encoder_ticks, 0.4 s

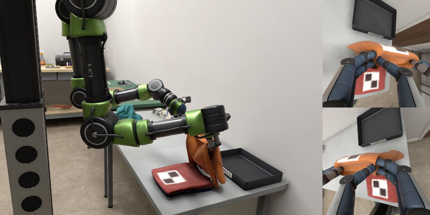R joints 29 -2 108 71 -100 75, 507 -254 1005, 49 35 -80, 0 -91 -41, 0, tips 0 -8 143, 12 7 144, -12 8 145. L joints -30 -1 107 46 -51 104, 508 -111 1005, 48 -36 -80, 0 -91 40, 0, tips 0 8 143, 12 -8 145, -12 -8 145. Torso joints 733. Base. Camera -34 -954 1372, 41 87 -27, 91 -41 5
2380,2021,3278,2861,905,2899,0,0,-8,143,12,7,144,-12,8,145,1702,2035,3263,2570,1467,3233,0,0,8,143,12,-8,145,-12,-8,145,733,0,0,2048

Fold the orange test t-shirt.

2400,1983,3305,2865,897,2878,0,0,-1,140,12,2,143,-12,2,143,1677,1997,3290,2552,1502,3240,0,0,1,140,12,-3,143,-12,-4,143,733,0,0,2048
